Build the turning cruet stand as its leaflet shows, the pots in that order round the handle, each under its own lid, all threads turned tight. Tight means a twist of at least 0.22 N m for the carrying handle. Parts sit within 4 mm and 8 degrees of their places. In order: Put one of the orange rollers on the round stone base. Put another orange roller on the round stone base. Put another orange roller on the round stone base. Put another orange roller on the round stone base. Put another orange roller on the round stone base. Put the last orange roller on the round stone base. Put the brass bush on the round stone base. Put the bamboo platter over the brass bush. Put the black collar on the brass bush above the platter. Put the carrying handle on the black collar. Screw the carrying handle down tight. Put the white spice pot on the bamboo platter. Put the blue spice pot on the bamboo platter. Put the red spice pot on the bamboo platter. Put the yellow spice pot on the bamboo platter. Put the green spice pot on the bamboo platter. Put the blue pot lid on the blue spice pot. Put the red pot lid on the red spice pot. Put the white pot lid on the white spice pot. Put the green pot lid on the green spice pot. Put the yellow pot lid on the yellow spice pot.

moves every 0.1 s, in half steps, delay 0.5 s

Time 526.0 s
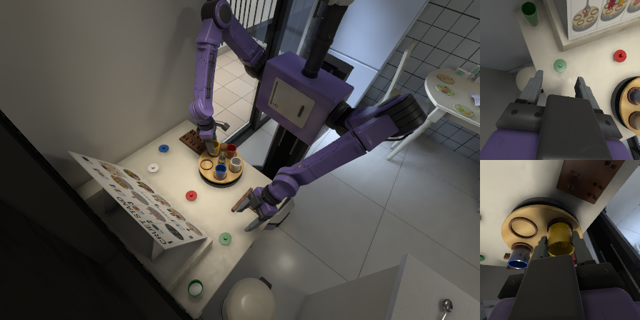C552 R495698420525597497511500599047e489581476 L525684322450582472458504590065e611582360

L386550378494476516500
L397558398495478515500
L425562428
L456556456496490507500
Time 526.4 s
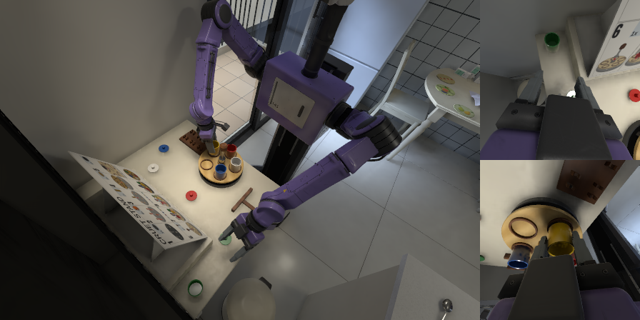C552 R495698420525597497511500599047e489581476 L511688299448577462444503583065e600598352

L479538479
L491520492
hold
hold
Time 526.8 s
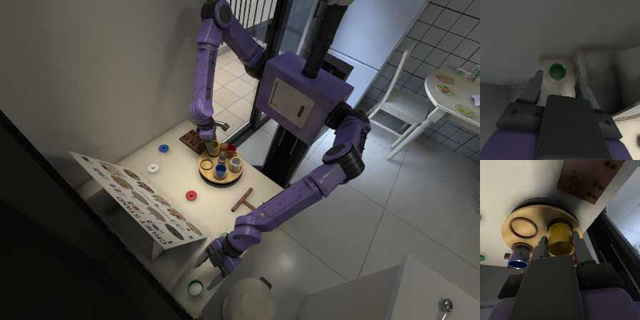C552 R495698420525597497511500599047e489581476 L495696282448572455435500576065e588622349

L498502499500500500500
L500500500
hold
hold
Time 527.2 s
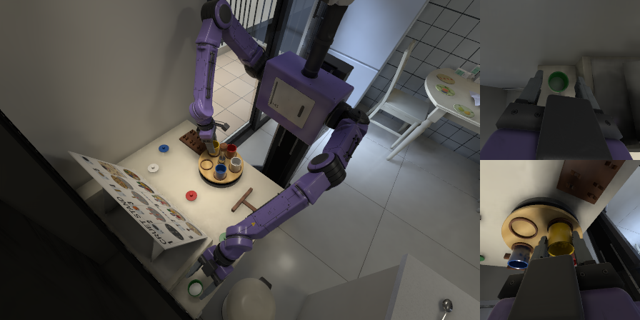C552 R495698420526597497511500599047e489581476 L493701279447571453434500575065e584630351

L496508499
L494520498
R503502500 L494540498
L496552499
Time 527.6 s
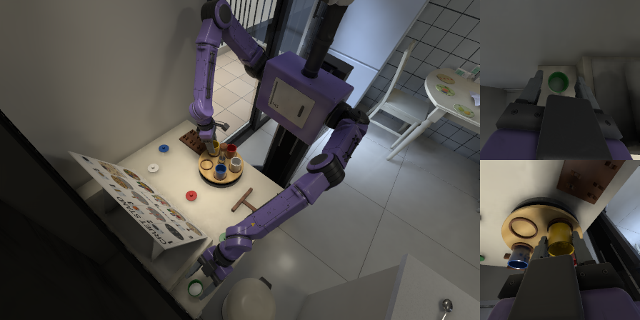C552 R495698420526597497511500599047e489581476 L493701279447571453434500575065e584630351

R503504500501500498500 L498552499
R502506501 L500544500
R502510501 L500532500
R502514501 L500522500
R500514500
